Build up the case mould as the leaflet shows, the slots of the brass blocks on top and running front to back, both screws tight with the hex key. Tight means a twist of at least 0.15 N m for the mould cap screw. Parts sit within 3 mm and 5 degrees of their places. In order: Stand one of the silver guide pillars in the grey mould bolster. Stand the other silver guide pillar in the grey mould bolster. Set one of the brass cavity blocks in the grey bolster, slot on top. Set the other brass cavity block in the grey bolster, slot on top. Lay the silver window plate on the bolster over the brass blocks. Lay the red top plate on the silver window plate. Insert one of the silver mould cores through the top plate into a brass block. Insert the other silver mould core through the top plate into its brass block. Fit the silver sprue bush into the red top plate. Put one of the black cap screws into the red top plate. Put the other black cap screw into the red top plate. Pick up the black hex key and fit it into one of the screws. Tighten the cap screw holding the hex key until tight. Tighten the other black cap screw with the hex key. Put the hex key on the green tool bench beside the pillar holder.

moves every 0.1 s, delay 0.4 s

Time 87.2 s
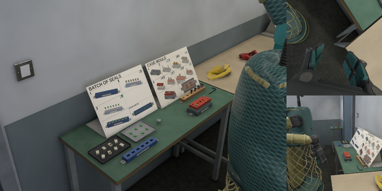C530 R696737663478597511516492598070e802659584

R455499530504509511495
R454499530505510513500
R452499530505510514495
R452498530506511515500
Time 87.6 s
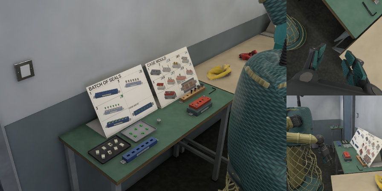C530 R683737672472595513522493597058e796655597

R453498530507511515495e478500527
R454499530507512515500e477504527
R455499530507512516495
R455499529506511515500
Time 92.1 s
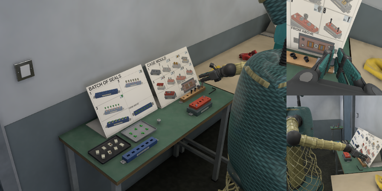C530 R607740722439553558569500572012e747670645

R490490447e507507495
R492498445
R492500447
R492504453
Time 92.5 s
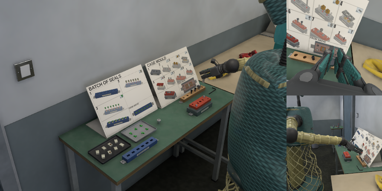C530 R605726706439554558569500572012e752664643

R492507461
R494512467
R495514470
R496513474
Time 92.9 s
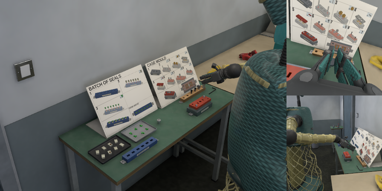C530 R602725683439554558569500572012e754668641

R496512480
R497507489
R498502496
R499500499500499500500
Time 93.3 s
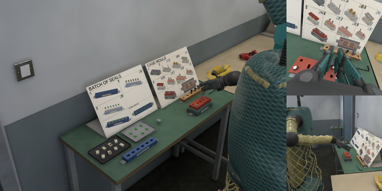C530 R600730669439554558569500572012e752672641

hold
hold
hold
hold
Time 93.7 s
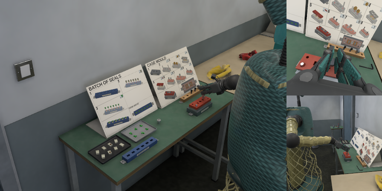C530 R599733665439554558569500572012e751675642

R501500500
R502500500
hold
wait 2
R499501500
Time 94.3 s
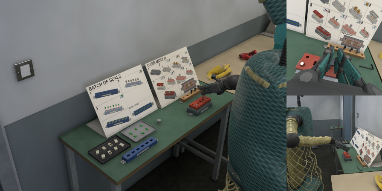C530 R599733665438554558569500573012e751675642

R499503499500501500500
R499504499
R499505499
R499505500
R499505500
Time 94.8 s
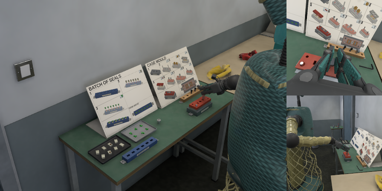C530 R599734665439554558569500573012e751675642

R500506499500500500500e501507498
R500506499
R500505500
R500505499
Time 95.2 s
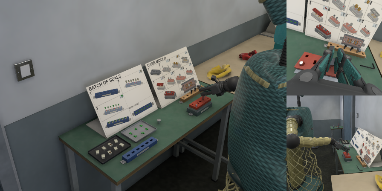C530 R599736665439554558569501572012e750676642

R500506499
R500506500
R500505500
R499505499
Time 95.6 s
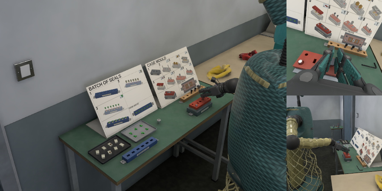C530 R599738665439553558569501572012e750678641

R499505499
R500505500
R500504500
hold
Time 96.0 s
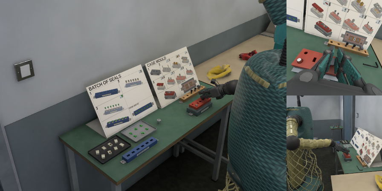C530 R599741665439553558569501572012e750679641

R499501499
hold
hold
R500500500500500500512
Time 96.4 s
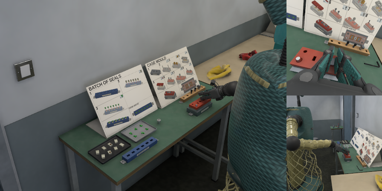C530 R599743665439553558569501572012e750680641

R500499500
hold
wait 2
R500500500
hold
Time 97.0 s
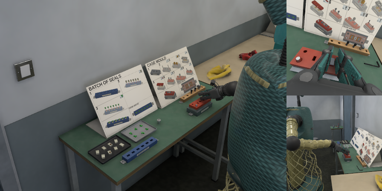C530 R599743665439553558569501572024e750680641

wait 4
R499499499
hold
hold
hold
R500493500
R500486501
R500483506
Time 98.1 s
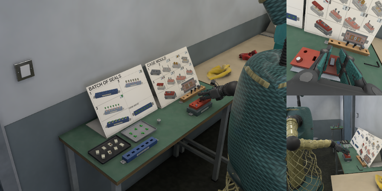C530 R599743665439553558569501572024e750680641

R500485514500500500503
R502490530
R504496545500500500503
R505499553
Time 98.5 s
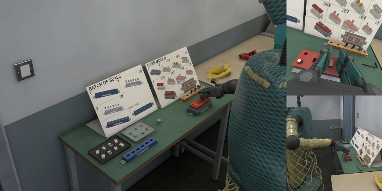C530 R599739665439553558569500572024e750679641

R505500554e499492502
R505501551500500499500e497494503
R504504545
R503507538
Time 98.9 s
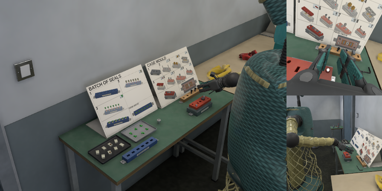C530 R600735680439553558569500572030e751674642

R503510532500500500503
R503511526
R502510519
R500506510
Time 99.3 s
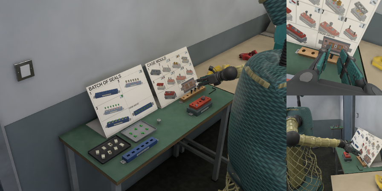C530 R602737702439554558569500572030e750671643

hold
hold
hold
hold
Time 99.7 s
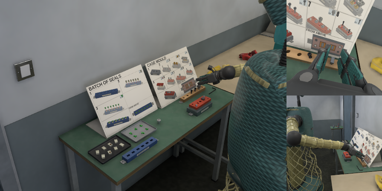C530 R603741712439554558569500572033e747671645

hold
hold
R500500500
R501500500
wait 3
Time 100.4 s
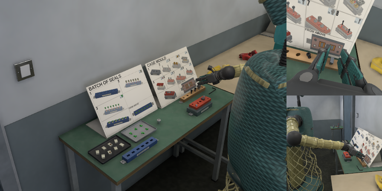C530 R603741713439554558569500572033e746671645

R497505502500500500497
R494510505
R493512505
R494510505
R496507503
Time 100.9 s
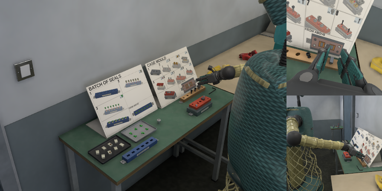C530 R603742713439554558569500572033e747671645

R498504501
hold
R499500500
R499499500500500500471
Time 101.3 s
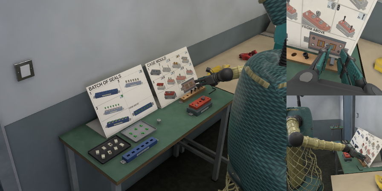C530 R601746715439554558569500572030e743674646

hold
hold
hold
hold
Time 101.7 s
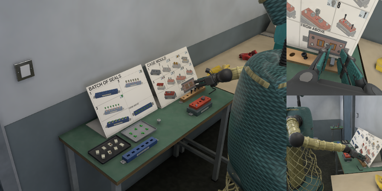C530 R600747715439554558569500572030e742674647

hold
R500500499
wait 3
R500495499
R500489499
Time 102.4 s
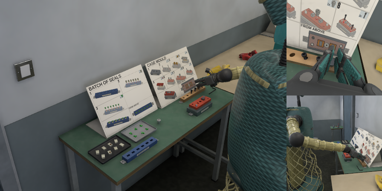C530 R600747715439554558569500572012e742674647

R500483499
R499480498
R498476490
R496472480
R494469470e507491497
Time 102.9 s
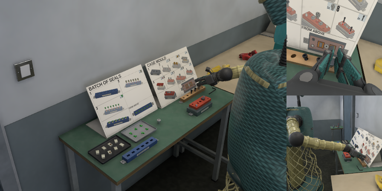C530 R600745715439554558569500572012e743673647

R492470462e507492497
R490478456e504497498
R490486453e501501499
R491493451e501506499
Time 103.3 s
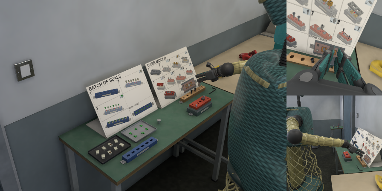C530 R599734709439554558569500572012e745668646

R491498450
R491502452
R491504456
R492506463
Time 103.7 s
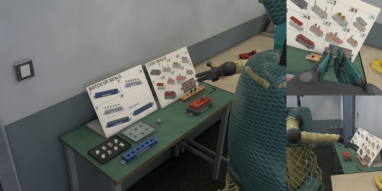C530 R596725690439554558569500572012e747666645

R493507469
R494511472
R495513474
R495512478
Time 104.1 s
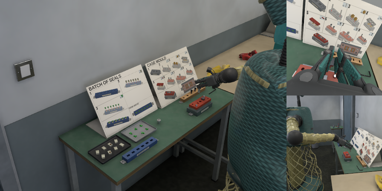C530 R592726670439554558569500572012e745670646

R496510482
R498505490
hold
hold
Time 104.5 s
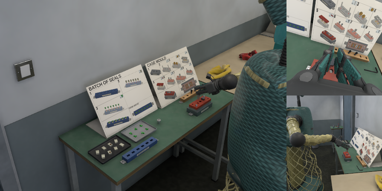C530 R590731658439554558569500572012e741675647

hold
hold
hold
R500500500
R500500501
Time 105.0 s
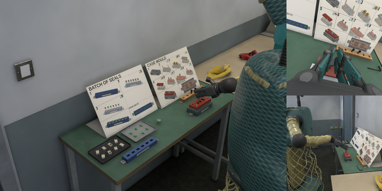C530 R589733655439554558569500572012e739677648

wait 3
R500501499
R500503500
R500505500e501507498
R500506500e501507498
R500506500
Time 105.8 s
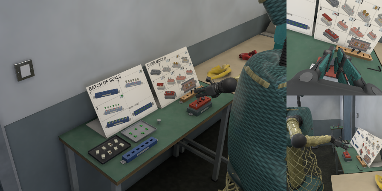C530 R589733655439554558569500572012e739677648

R500505499
R500506499
R500506500
R499505500
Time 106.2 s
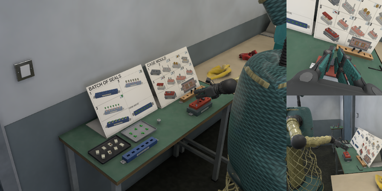C530 R590735655439554558569500572012e740679647

R500505500
R500505499
R500505499
R499505500
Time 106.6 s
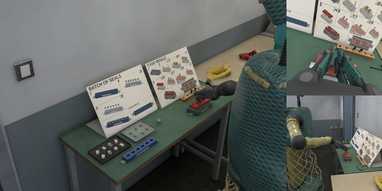C530 R590737655439554558569501572012e739680647

R499505500
R500505499
R500506499
R500505500
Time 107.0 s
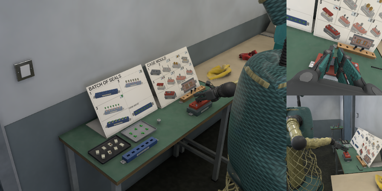C530 R590740655439554558569500572012e739682647

R499502500
hold
R500501500
R499501499
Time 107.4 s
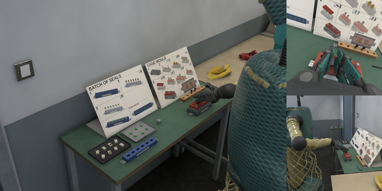C530 R589742655439554558569500572012e739683647

R499501499500500500512
R499500500
R499499500
hold
R500499499
R501500500
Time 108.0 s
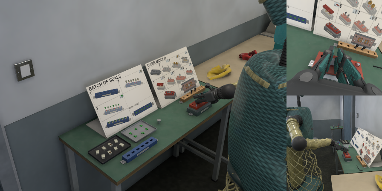C530 R589742655439554558569500572012e739683647

hold
hold
hold
R499492499
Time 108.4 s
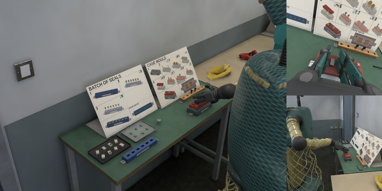C530 R589742655439554558569500572024e739683647

R497486498500500500503
R489485492
R477488485500500500504
R464491477500500499500e458510515
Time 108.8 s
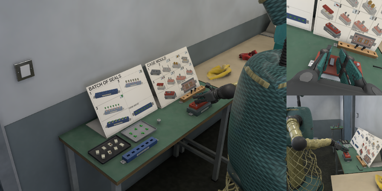C530 R589742655439554558569500572024e739683647

R456494471499501499505
R453497468
R453498468500500499505
R453500468500500499500
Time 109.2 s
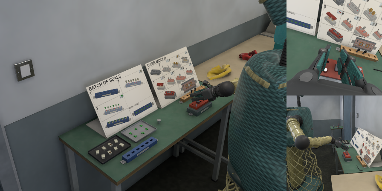C530 R583736651439554558569501573030e733681649

R454501468499500499503e438516504
R456503470e442517500
R461506474e446515496
R467509477e456513495
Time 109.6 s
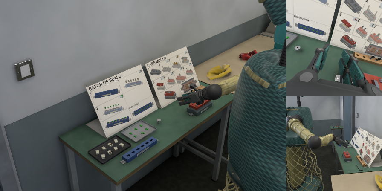C530 R563735637440555558569500572040e708687656

R472512480499500499500e464514493
R476516483
R478518485500500500503
R481517487500500500503
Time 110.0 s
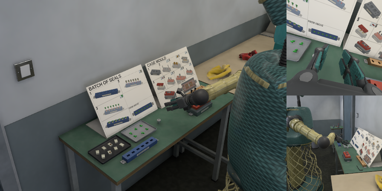C530 R544737625440556557569500572044e682694657

R485513489
R492507494
hold
hold
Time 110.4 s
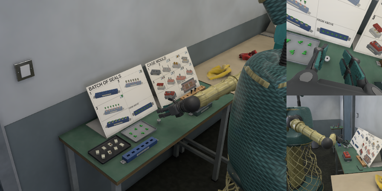C530 R534744618441557557570500572047e668700653

R498506503500500500497
R495512506
R495514507
R496512507
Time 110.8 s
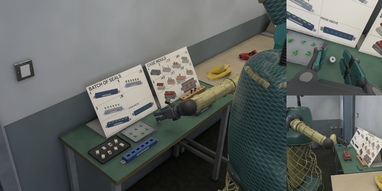C530 R531747616441557557570500572047e663703652

R497508505
R498504503
hold
hold
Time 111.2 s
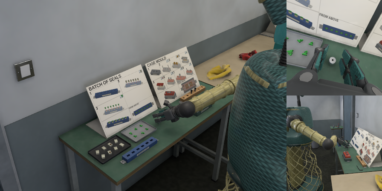C530 R529752619441557557570500572044e663704651

R500499499500500501460
R500499500500500501460
R500500500500500500460
hold
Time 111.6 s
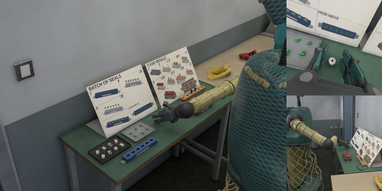C530 R528753620441557557570500572044e663705651

hold
hold
hold
hold
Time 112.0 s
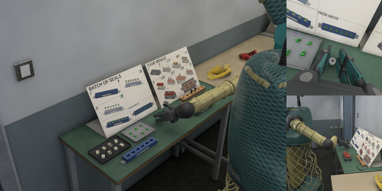C530 R528753620441557557570500572022e663705651

hold
R500495500
R501489501
R509479505500503500500
R517470511500506500500
R524464515500509500500
R528462518500512500500
R529469518500515500500
R528477518501518499500e503499501
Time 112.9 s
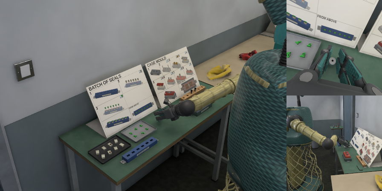C530 R530748621442557558571500570022e664703652

R526486517501519499500
R524493515500519500500
R523497514500519500500
R522499513501519499500
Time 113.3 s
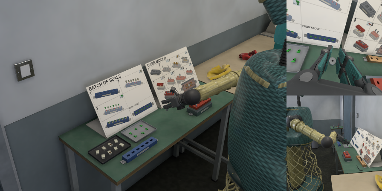C530 R542734628452557566581501558022e670697655

R522500514501519499500
R523500514500518500500e499504498
R521500512500515500500e497477508
R517500511500513500500e490448516
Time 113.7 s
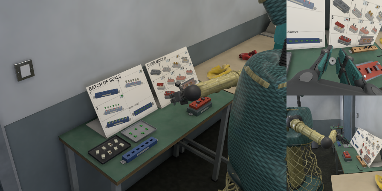C530 R553729635472558577594501534022e671699654

R516499511500512499500e488441516
R521499513499513499500e491440513
R528499517499516500500e494440510
R533498520499519500500e498445507
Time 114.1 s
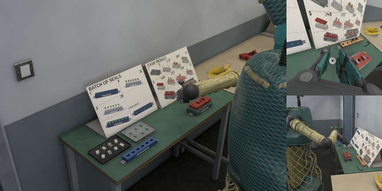C530 R562730641491557582600501510022e670697655

R535499521499519500500e506457505
R535500521499519500500e509468503
R536502521499519500500e511475502
R532506519500517499500e512485502
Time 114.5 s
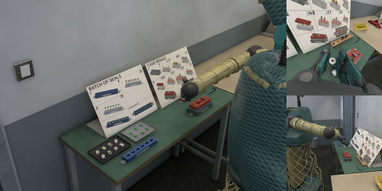C530 R572730647507557582600501490022e667671661

R526510516500514499500e508491501
R516514510500509500500e501491501
R506517504
R501513500
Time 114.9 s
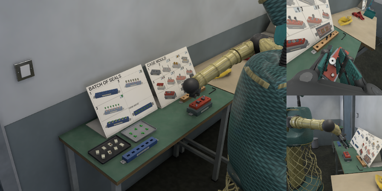C530 R587730656529558576593501463022e671656663

hold
hold
R500499500
hold
